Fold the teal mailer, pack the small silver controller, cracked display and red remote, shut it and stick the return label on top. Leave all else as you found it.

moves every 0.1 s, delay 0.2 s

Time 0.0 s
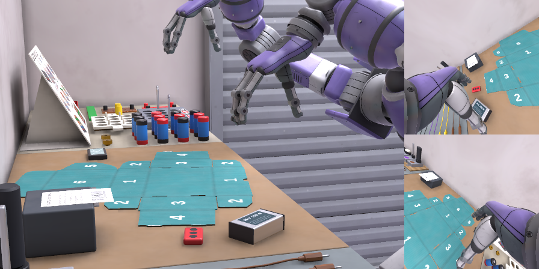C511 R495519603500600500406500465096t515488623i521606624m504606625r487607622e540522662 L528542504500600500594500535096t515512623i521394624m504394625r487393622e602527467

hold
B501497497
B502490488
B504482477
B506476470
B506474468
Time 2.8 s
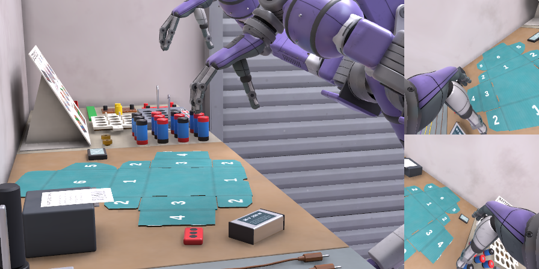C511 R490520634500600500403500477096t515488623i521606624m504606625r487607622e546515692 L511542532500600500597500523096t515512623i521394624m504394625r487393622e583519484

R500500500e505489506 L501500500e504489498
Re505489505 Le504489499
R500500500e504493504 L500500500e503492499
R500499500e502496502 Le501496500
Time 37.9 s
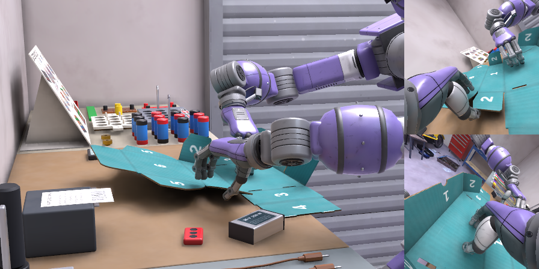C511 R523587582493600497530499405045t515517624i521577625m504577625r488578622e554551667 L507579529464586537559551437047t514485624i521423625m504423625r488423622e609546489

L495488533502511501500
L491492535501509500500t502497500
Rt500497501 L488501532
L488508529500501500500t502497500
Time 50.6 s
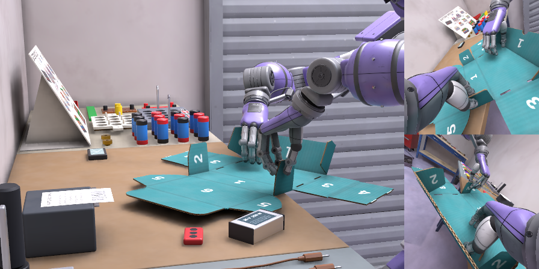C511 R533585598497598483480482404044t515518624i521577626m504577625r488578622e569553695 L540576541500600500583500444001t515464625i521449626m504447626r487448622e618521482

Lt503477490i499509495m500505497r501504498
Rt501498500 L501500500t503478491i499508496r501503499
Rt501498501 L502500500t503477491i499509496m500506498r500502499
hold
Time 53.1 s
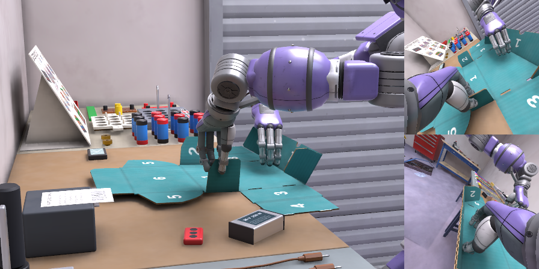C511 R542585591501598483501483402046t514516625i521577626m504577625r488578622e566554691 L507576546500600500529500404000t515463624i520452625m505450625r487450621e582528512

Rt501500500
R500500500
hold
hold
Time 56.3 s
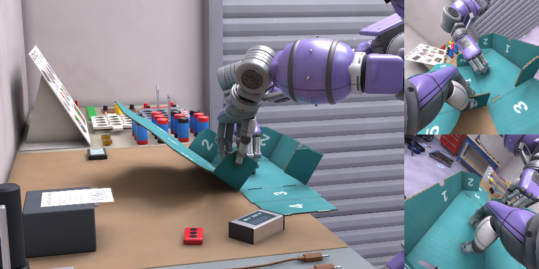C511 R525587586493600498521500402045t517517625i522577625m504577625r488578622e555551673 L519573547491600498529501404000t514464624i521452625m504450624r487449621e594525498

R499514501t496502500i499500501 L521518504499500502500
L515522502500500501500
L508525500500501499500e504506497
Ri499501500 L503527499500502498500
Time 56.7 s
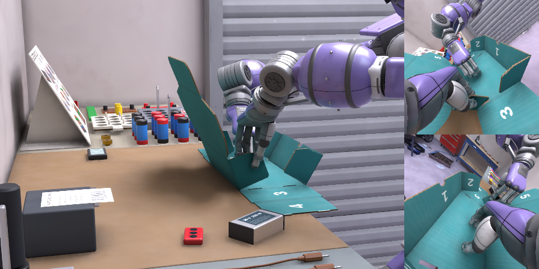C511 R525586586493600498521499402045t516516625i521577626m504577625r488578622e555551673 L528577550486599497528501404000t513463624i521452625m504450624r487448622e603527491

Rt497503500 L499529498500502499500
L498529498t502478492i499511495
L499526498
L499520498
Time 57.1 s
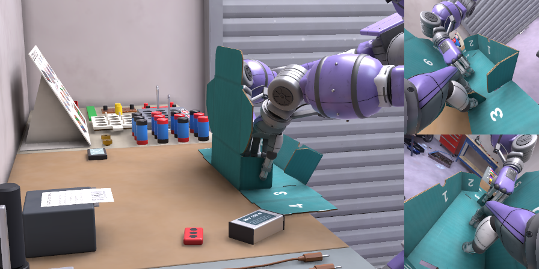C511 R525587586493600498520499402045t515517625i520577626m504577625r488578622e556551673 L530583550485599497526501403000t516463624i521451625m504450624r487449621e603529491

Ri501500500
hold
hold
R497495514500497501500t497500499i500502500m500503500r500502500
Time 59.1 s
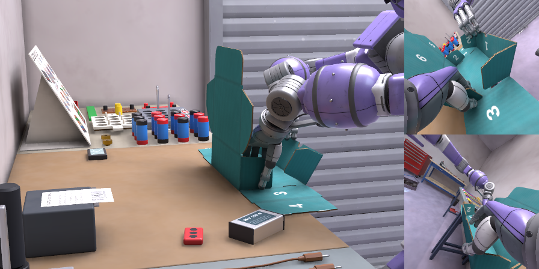C511 R553574602497590456495456410050t515515624i521579625m504580625r488580622e584548711 L530586550485599497526501403000t514463624i524452625m504450624r487449621e603530491

hold
R498501499
R498501498
hold
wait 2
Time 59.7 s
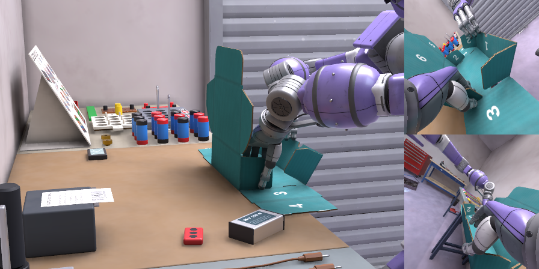C511 R552574602497590456495456410050t515515624i521579625m504580625r488580622e584548711 L530586550485599497526501403000t514463624i524452625m504450623r487449621e603530491

R490495498
R482489496
R479490494
R481494495
R487497497 L500512498499500502500
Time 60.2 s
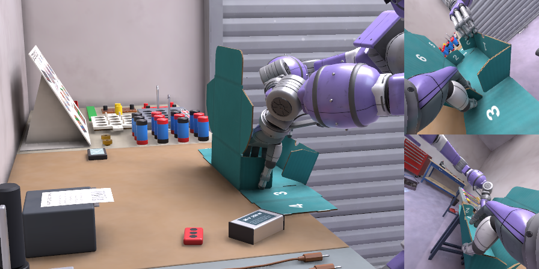C511 R548571600498590456495456410050t515514624i521579625m504580625r488580622e580550707 L530586550485599497526501403000t514463624i524452625m504450623r487449621e603530491

R493499498t499500501 L501512498498500506500
L503512498496500514500
R498500499 L504513498494500522500e521500487
Rt499501500 L504514498493500524500
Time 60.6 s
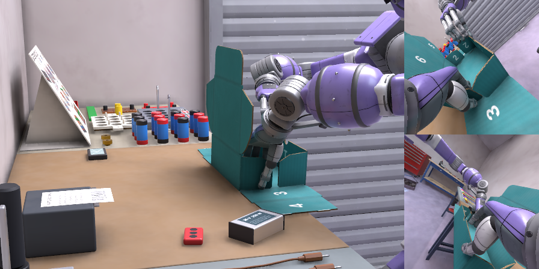C511 R543570599498590456495456410051t516513625i521579625m504580625r488580622e578550706 L530586550477597495526501403000t514464624i524452625m504450624r487449622e606530488

L504515498493500524500
Rt499502499 L503515498493500522500
L503515497494500519500
L501514497497500511500
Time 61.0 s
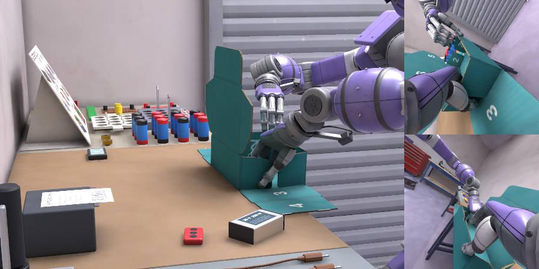C511 R543570599497590456495456410051t516514625i521579625m504580625r488580622e578550706 L531586551444582487525502403000t514466625i523454624m504451623r487450621e615532483

L500514496498500503500
Rt498501500 L499513496
hold
hold
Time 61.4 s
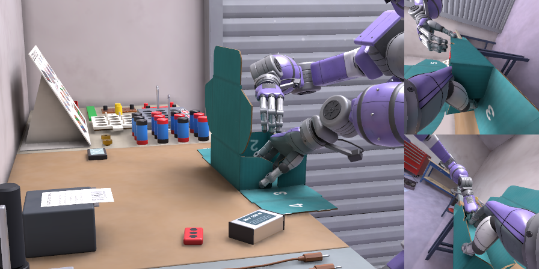C511 R543570599497590456495456410050t516514624i521579625m504580625r488580622e578550706 L531586551433572484525502403000t513466625i522455624m504452623r487451621e618535483

hold
Re501507498
Re502517494
Re503523492
Re504525490
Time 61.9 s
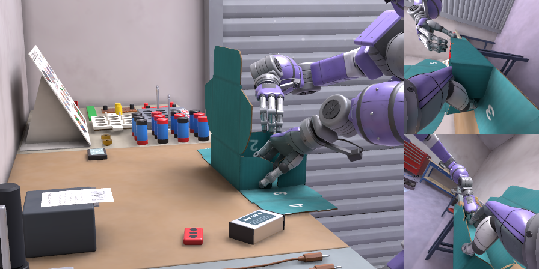C511 R543570599497590456495456410050t515514624i521579625m504580625r488580622e578551705 L531586551433573484525502403000t514466625i522455624m504452623r487451621e618535483

Re504526488
Re504526486
R500501500500500500500t499503500i500498500m500498500r500498500e505527485
R512500509499500500500t500505500i500495500m500495500r500495500e516519499
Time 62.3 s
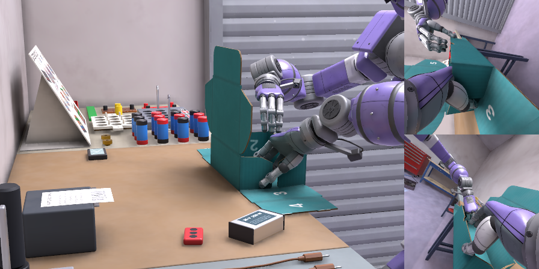C511 R543570599497590456495456410050t515514624i521579625m504580625r488580622e580562701 L531586551433573484525502403000t514466625i522455624m504452623r487451621e618535483

R525500521498500500500r500495500e529503520
R521500535497500500500t501505500i500495500m500495500r500495500e538490533
R509501547495500500500t500504500i500495500m500495500r500495500e544486534
R499506554494501500500t500504500e547493526
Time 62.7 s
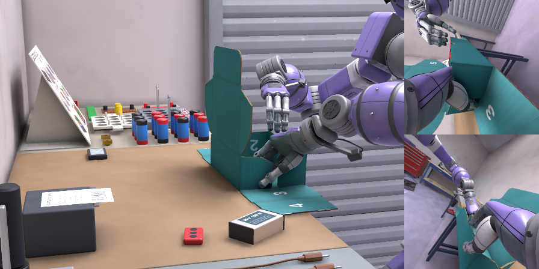C511 R550570606497589454494454412042t515519624i521575625m504575625r488575622e592568706 L531586551433573484525502403000t514466625i522455624m504452623r487451621e618535483

R495513556495502500500t500504500m500499500e545504513
R492519557495502500500t500501500m500499500
R490523555494503500500t500504499i500497500m500498500
R490527547494503500500t500499500i500499500m500499500
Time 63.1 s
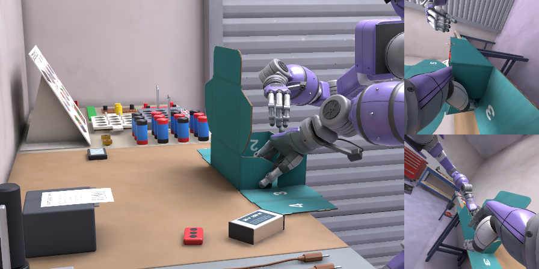C511 R550573630495584446493446416033t515523624i521571625m504571625r488571622e612569713 L531586551433573484525502403000t514466625i522455624m504452623r487451621e618535483

R492530537495502500500t500499500
R493537524494501500500i500501500
R494545515493500501500
R494550508493500501500
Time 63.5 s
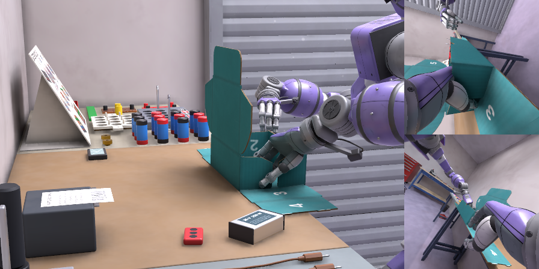C511 R547584649492579439490438422031t515523624i521569625m504570625r488571622e620577708 L531586551433573484525502403000t514466625i522455624m504452623r487451621e618535483

R493553503494500501500
R481545494496500500500
R467533485498500500500
R466516483e466505486
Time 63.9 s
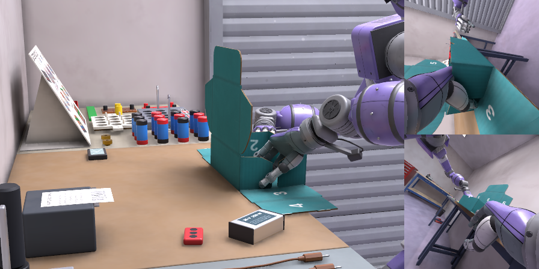C511 R545603652491572431491431429032t515523624i521570625m504570625r488571622e620584702 L531586551433573484525502403000t514466625i522455624m504452623r487451621e618535483

R474501485e476500493
R485497491
R494498496
hold
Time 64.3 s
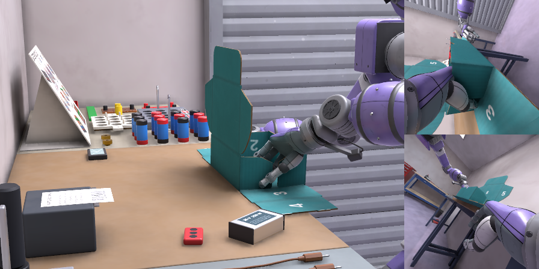C511 R532611645491570429491429430032t515523624i521570625m504570625r488571622e606587694 L531586551433573484525502403000t514466625i522455624m504452623r487451621e618535483

hold
R498486502
R497471504
R496464502
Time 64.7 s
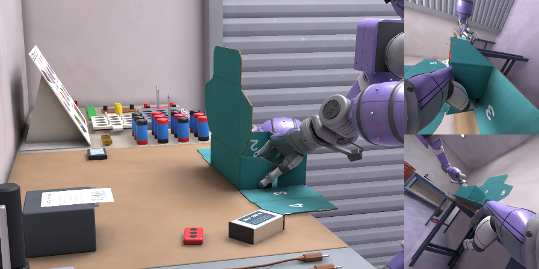C511 R531611644491571430491429430032t515523624i521570625m504570625r488571622e605587694 L531586551433573484525502403000t514466625i522455624m504452623r487451621e618535483

R496466498
R495465495
R494467492500499500500
R492467488501498499500e486488506
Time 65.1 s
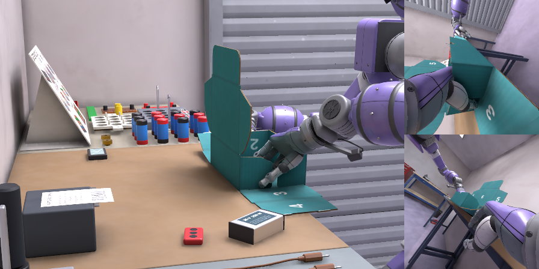C511 R530595645491571430491429430032t515523624i521570625m504570625r488571622e604583699 L531586551433572484525502403000t513466625i522455624m504452623r488451621e618535483

R490469485502498499500
R488470482501497500500
R487473480501496500500 L499514497
R486474478501495501500
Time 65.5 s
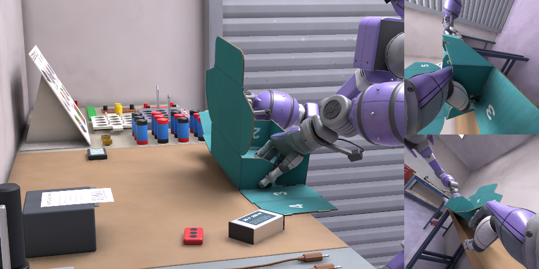C511 R527580640493572431493431428032t515523624i521570625m504570625r488571622e596578700 L531586551432572484525502403000t514467625i522455624m504454622r488451621e618535482

R486475476501495502500m499502501
R486478475501494503500
R487479474501493504500
R488480471502493505500
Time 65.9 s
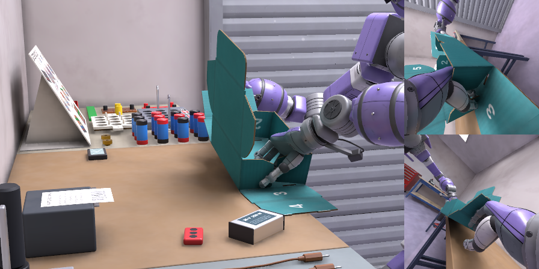C511 R521569630497573432500432427032t515523624i521570625m504570625r488571622e584574695 L531586551432572484525502403000t514468626i522455624m505454622r488451621e618535482

R489482469503492507500
R490487468505492508500m500502500
R491493469508493508500
R493496470513494509500
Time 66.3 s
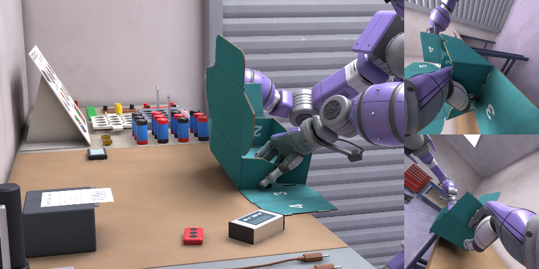C511 R517560617499575434515435425032t515523624i521570625m503570626r488571622e572569685 L531586551432572484525502403000t514468625i522456623m504454622r488451621e618535483

R495499471517496510500m501501500
R497506474519499511500
R498514477518500511500
R499519486510500506500i500505501
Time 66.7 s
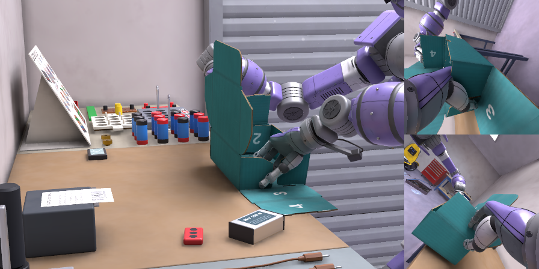C511 R514559606492587451529455415031t515523624i521567625m504571625r488571622e563562678 L531586551433572483525501403000t514467625i522456623m504454622r488451621e618535483

R501521496i500507502m500499500
R501521502499500500500i501508502
R501517503498500499500
R501511502498500499500i501502500
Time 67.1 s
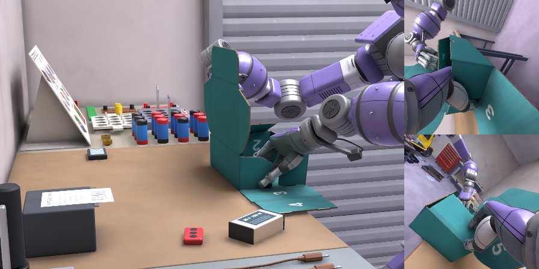C511 R514567602485591462532469411033t515523624i520571626m504571626r488571622e563564677 L531586551433572483525501403000t513467625i522456623m504453622r488451621e617535483

hold
Ri500499499
Ri500497499
R500503499t500503500i500495500m500497500r500497500
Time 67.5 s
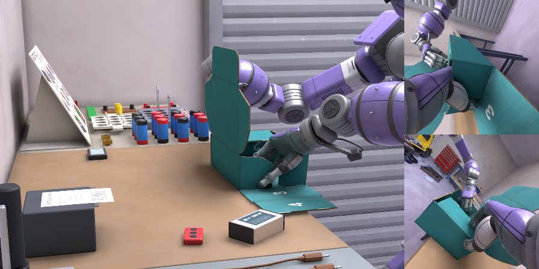C511 R515570602485591460532466411035t515523624i521574626m504570625r488571622e565566678 L531586551433572483525501403000t513467625i522456623m504453622r488451621e617535483

R501506499502501500500t500505500i500495500m500495500r500495500e501498504
R502510499505502501500i500495500m500495500r500495500
R501514499509503502500t500499500i500493500m500495500r500495500
R500518497513504503500t501507499i500494499m500497499
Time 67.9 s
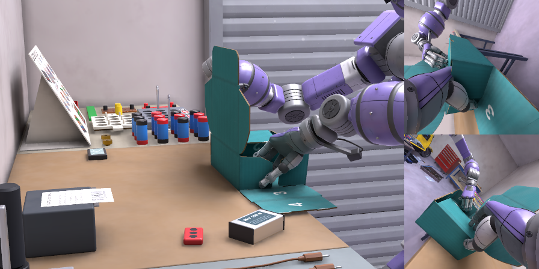C511 R516571602485591462531468410030t514525624i521572626m504567626r488567622e565565680 L531586551433572483525501403000t513467625i522456623m504453622r488451621e617535483

R500520496516504503500
R499520497516504503500r500499500
R499518497514503503500t501508498i500496499m500497499r500498500
R498514498510503503500t501508498i500495499
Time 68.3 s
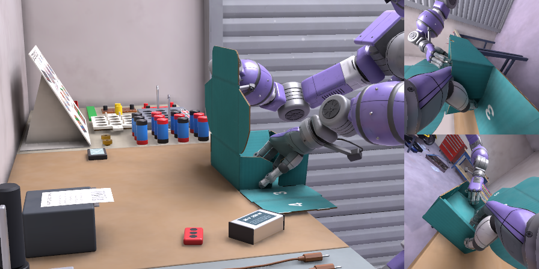C511 R516577602479595479528485405024t514527624i521567625m504565625r488564622e564564679 L531586551433572483525501403000t513467625i522456623m504453622r488451621e617535483

R498510498507502502500t501509498m500496499r500498500
R499507498504501500500t501509498i500496499r500498499
R499507500t501511497i500496499r500498499
Rt502512497i500495499m500497500
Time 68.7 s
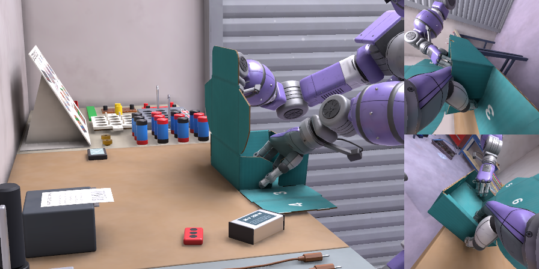C511 R516582602474596495524501403020t515529624i521565625m504563624r488562622e563563678 L531586551433572483525501403000t513467625i522456623m504453622r488451621e617535483

R498506501499500499500t502513497
R498505501499499499500t502514496m500496499
R498505502499499499500t502515496i500494498
R498505502498500499500t502516495i500493498m500495499r500498499
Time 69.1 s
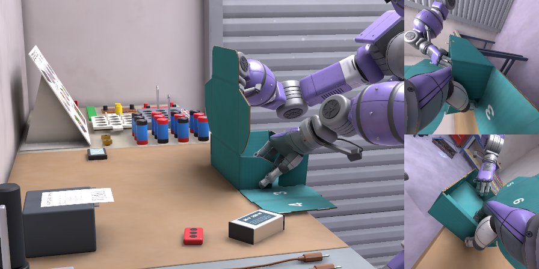C511 R516582602474596495524501403019t514530624i521564625m504563625r488562621e563563678 L531586551433572483525501403000t513467625i522456623m504453622r488451621e617535483

R498504502498500499500t502517495i500491498m500494499
R498504502498499499500
R498504502498499499500t502518494i500490497m501493498r501497499
R498503503498500498500
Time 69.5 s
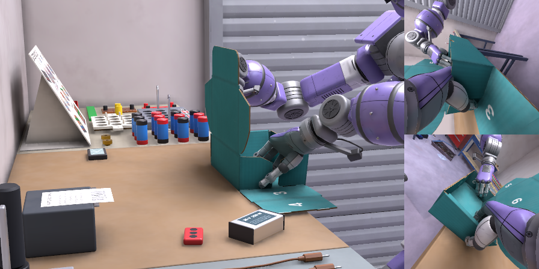C511 R516582603475596492525498403018t514531623i521565625m504563625r487562621e564564679 L531586551433572483525501403000t513467625i522456623m504453622r488451621e617535483

R498503503497500498500t503519493i499488496m501492497
R498502503497499499500t502520493i499487496r500496499
R498502503497499499500
R498501503497500499500t502521492i500485495m500490496
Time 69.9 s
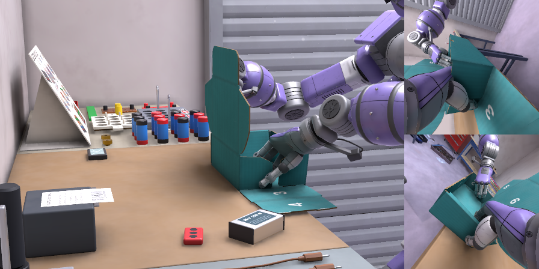C511 R515582603477596487526493404016t515533623i521564625m504564625r488562621e565564679 L531586551433572483525501403000t513467625i522456623m504453622r488451621e617535483

R498500503497500499500t503522492m500490496r500495498
R498499502497499499500
R498499502t503522491i499486495m500490496r501495498
R498500501498500499500t502522491i499487495m500491497
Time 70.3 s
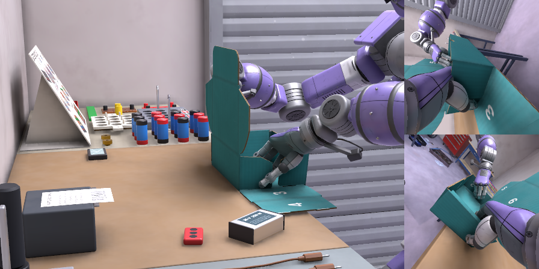C511 R515582604478596482527489404009t515537622i521561624m504561624r487561621e566565680 L531586551433572483525501403000t513467625i522456623m504453622r488451621e617535483

Ri499488496m500491497r501496499
Rt503522490i499487495
Rt503524489i499485495m501490496r500495498
Rt503525488i500484494m501489496
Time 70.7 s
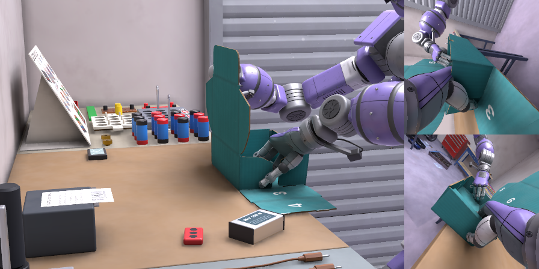C511 R515581605479596480528486405004t515539622i520558624m504558624r488559621e566565681 L531586551433572483525501403000t513467625i522456623m504453622r488451621e617535483

Rt504526487r500494498 L499501499500500500500
Rt504528487i500483493m500488495
Rt504530485i498482492m500487494
L500502500
Rt504532483r501494498 Lm500503499r501502499
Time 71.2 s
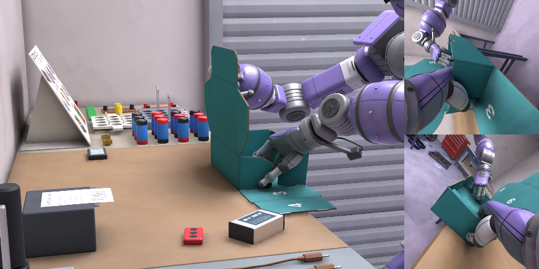C511 R515582605479596480528486405003t515539622i522557624m504557625r488558620e566565681 L531586551434573483526501403000t514466625i523454624m504452623r487450621e617535483

Rt505533482i500481491 L500500500500500500500
Rm502486493
Rt505534481i500480491r500493497
Rt505535480i497480490
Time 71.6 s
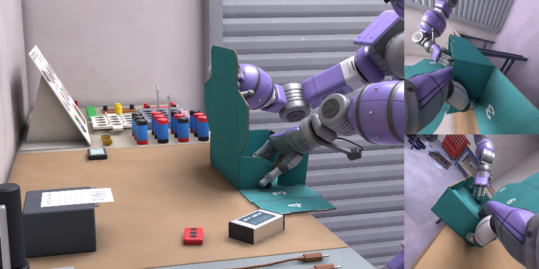C511 R515582605479596480528486405003t514539622i520557624m502557625r488558621e566565681 L531586551434573483526501403000t514466625i523454624m504452623r488450621e617535483

R500501500501501502500t505533482i499482491 Lt503482494i497508497r500501500
R501505500505503511500t504528487i501485494m503488495r501494498 Lt501494499i499502499m500501500
R502510500507505521500t502524490i496488495m502490496r501495498 Lt500501500i501500500m500499500r500499500
R503514501503505527500t501521491i497490496m502491496 Lt500501500i501499500
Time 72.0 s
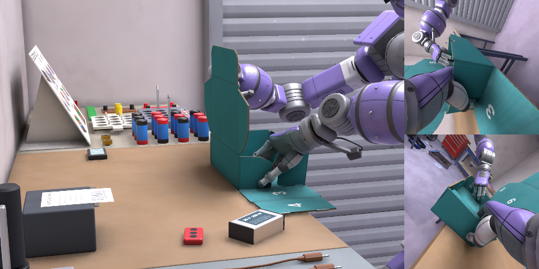C511 R515582605476595482527489404003t515538623i524556624m502556625r487557621e567566682 L531586551434573483526501403000t513466625i522454624m504452623r488450621e617535483

R503517502498503528500t501519493i498491497m500491496 L500502500500500499500t500501500i501498500m500498500r500498500
R502518502497501524500t502518493i499492497m501492496 L501504500501501494500t501501500i500497500m500497500r500497500
R501518502497500517500t504519493m500494497r500498500 L503505499503501487500t501504499i501491500m500493500r500492500
R500515501498500509500t505518493r500499500 L503498498504500480500t502509498i502481501m500487501r500488500
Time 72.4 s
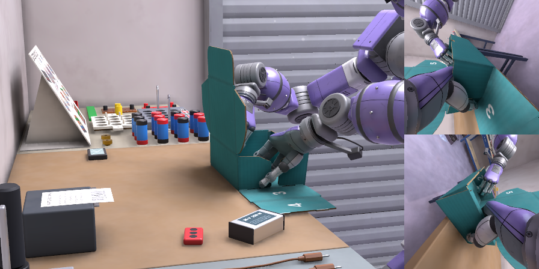C511 R515584605439578486524500403004t512538623i520557624m504557625r487557621e577571691 L531586551435574483525501403002t513469626i523453624m504450623r488449621e617534483

R499515502500500504500 L502490499505500475500t501512499i500473501m500484502r500484500e485488507
Rt505517494i500492497m500494497r501497499 L498480500506500474500t501511500i497470500m500483502
L496471500507500473500t500505500i497487500m500488501r500488500
Rt505516494i500492497 L495460501506501478500i498498501
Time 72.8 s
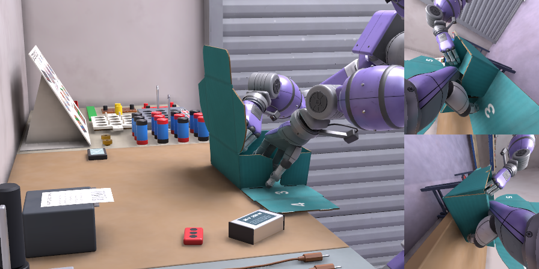C511 R515584604431571484523500403004t512538623i520557624m504558625r487558622e579571692 L534583550460591489525500403030t515478624i524432625m504435625r488434621e611528485

L497453502503501487500
Ri500493497r500498499 L499463501501500494500i500503501m500499500
L499483501
hold
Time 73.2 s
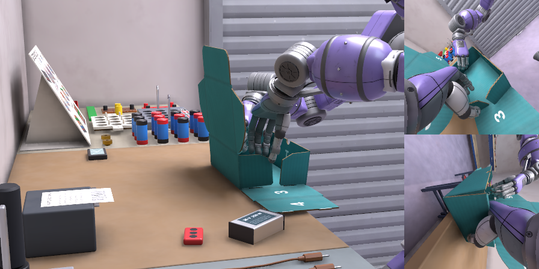C511 R515584605432572484523500403004t512538623i520557624m504558625r488558621e579571692 L534566551485599496524500403041t515481624i521425625m504426625r488425621e605522489

hold
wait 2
L498501500
L497502500
hold
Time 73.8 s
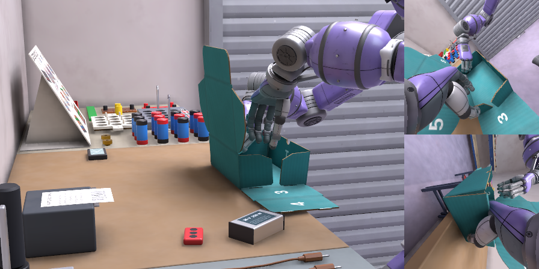C511 R515584605432572484523500403004t512538623i521557624m504558625r488558621e579571692 L534564551487599496524500403041t515481624i521425626m504426625r488425621e604521490

hold
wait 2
Le499512500
Le497525501
Le497527502
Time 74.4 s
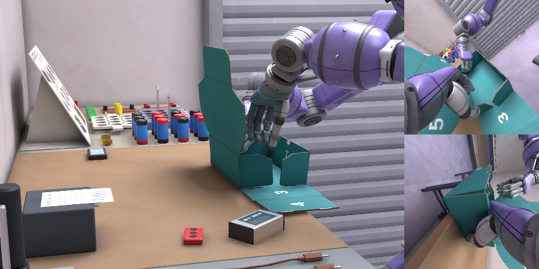C511 R515584605432572484523500403004t512538623i521557624m504558625r488558621e579571692 L533564551486599496524500403041t515481624i521425626m504426625r488425621e604524490

Le496526504
Le495525506
Le496527507
Le495527509
